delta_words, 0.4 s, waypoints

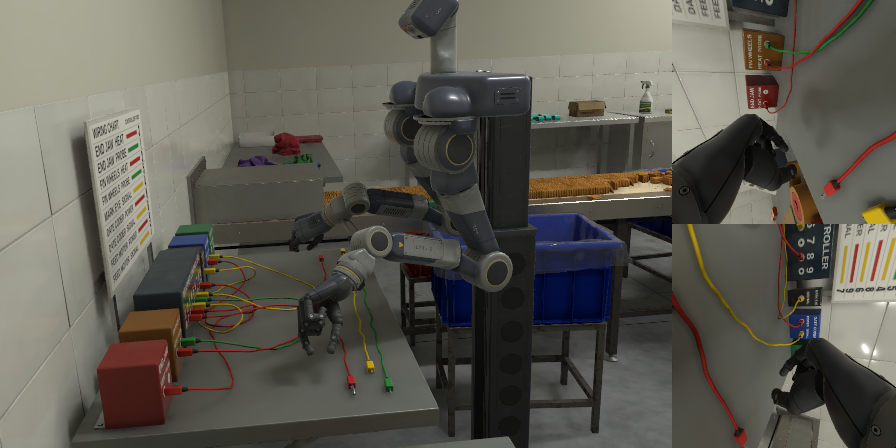R -117 519 1747, -26 71 66, -93 -1 -36, 11, tips 15 28 124, 15 65 125, 6 43 74, -10 40 66, -21 40 59. L -53 518 1090, 3 70 -71, 100 0 4, 11, tips 15 -28 124, 15 -66 126, 6 -43 74, -10 -40 66, -21 -40 59. Base. Camera 589, -1 25 97, 100 5 0

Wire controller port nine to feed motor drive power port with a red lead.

R right 45 down 15 away 89 cw 15 open 1t500499500i500500500m500500500r500500501l500500500 L right 55 down 15 near 10 ccw 4 open 1t501501500i499501499m500500500r500500500l500500499 B500500500
